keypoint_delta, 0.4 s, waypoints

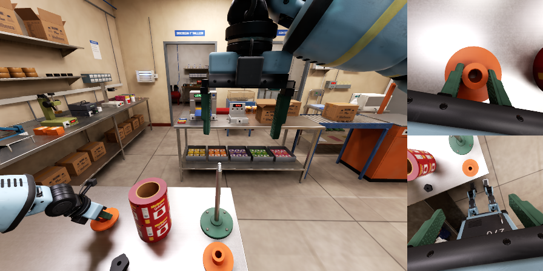R 66 95 247, 0 100 0, 99 0 -17, 110. L -407 538 416, 12 89 44, 96 0 -28, 39. Base. Camera 593, 0 40 92, 100 0 0

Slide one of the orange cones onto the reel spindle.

R534553535432448497410522455 L493424475499499493516510476 B500500500
